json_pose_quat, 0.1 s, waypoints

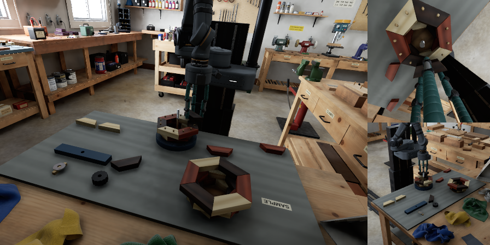R 343 -15 117, 0 0 -100, -10 -99 0, 52. Base. Camera 1058 161 459, -85 -26 -47, -33 94 8
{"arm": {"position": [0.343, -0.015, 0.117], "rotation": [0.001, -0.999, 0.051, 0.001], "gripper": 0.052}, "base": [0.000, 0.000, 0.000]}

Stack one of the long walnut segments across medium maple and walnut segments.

{"arm": {"position": [0.343, -0.015, 0.105], "rotation": [0.001, -0.999, 0.050, 0.001], "gripper": 0.043}}
